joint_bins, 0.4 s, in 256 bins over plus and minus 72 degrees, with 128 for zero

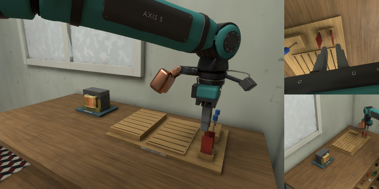R joints 60 14 87 2 77 -127, 443 -642 117, 3 -1 -100, -92 39 -3, 20. Camera -12 -509 324, 96 10 -27, 11 -99 1

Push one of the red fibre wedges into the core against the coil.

129 128 129 128 127 127 46
